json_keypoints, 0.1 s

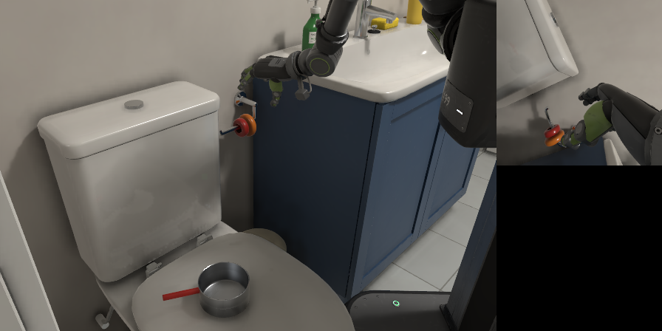R 447 -342 316, 23 -46 -86, 87 -30 39, 76, tips 16 4 114, 26 96 111, 7 96 114, -12 46 63, -26 44 58. Camera 434 637 674, 4 -86 -50, -100 -4 -1
{"arm": {"points": [419.3, -286.8, 418.9, 405.7, -327.6, 297.1, 488.9, -355.9, 334.9], "thumb": [16.3, 4.2, 113.6], "index": [25.9, 95.6, 111.2], "middle": [7.0, 96.4, 114.4], "ring": [-12.4, 46.0, 63.5], "little": [-26.1, 43.5, 58.2]}}

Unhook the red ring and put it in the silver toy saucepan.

{"arm": {"points": [412.8, -281.6, 392.4, 408.6, -323.3, 270.2, 483.8, -359.3, 317.4], "thumb": [16.4, 3.9, 113.5], "index": [26.0, 95.7, 111.6], "middle": [7.4, 96.5, 114.3], "ring": [-12.4, 46.1, 63.5], "little": [-26.0, 43.4, 58.2]}}
